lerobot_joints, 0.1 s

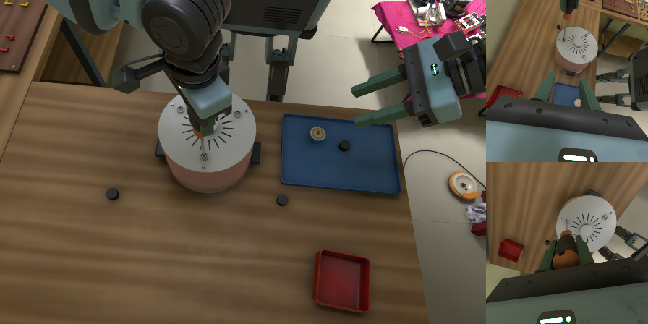R joints 142 25 -109 102 -64 79 123, 455 -88 285, 0 1 -100, -80 -61 0, 33. L joints 121 64 -86 117 127 -63 139, 425 165 323, 1 -71 -71, -100 -1 -1, 46. Torso joints 448. Base. Camera 718 -31 730, -40 4 -92, -7 100 7
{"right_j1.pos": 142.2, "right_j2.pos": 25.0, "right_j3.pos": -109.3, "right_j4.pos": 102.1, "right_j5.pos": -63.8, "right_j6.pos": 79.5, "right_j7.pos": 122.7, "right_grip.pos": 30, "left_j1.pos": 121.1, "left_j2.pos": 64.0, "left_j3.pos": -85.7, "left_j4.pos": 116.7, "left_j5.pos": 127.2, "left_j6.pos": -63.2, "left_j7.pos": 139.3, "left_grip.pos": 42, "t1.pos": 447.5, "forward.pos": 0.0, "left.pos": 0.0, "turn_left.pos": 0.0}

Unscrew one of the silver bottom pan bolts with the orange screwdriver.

{"right_j1.pos": 139.1, "right_j2.pos": 25.7, "right_j3.pos": -105.8, "right_j4.pos": 102.1, "right_j5.pos": -66.3, "right_j6.pos": 82.0, "right_j7.pos": 99.9, "right_grip.pos": 0, "left_j1.pos": 121.2, "left_j2.pos": 64.0, "left_j3.pos": -85.7, "left_j4.pos": 116.6, "left_j5.pos": 127.2, "left_j6.pos": -63.3, "left_j7.pos": 139.3, "left_grip.pos": 42, "t1.pos": 447.3, "forward.pos": 0.0, "left.pos": -0.2, "turn_left.pos": 0.0}
